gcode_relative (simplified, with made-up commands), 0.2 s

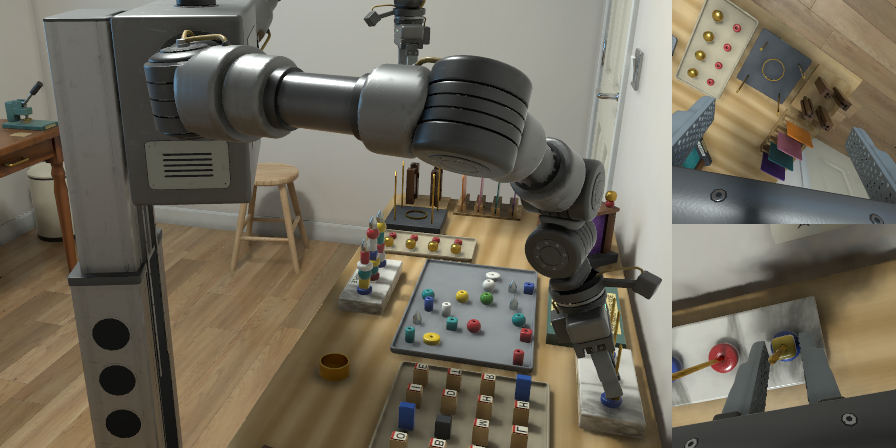R 613 -382 60, 38 -14 -91, -34 -94 0, 26. L 447 380 333, 0 0 -100, 0 100 0, 110. Camera 200 -1146 592, 6 93 -36, 100 -6 0

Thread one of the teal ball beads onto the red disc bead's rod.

T1 G91 G1 X0.1 Y0.3 Z28.9
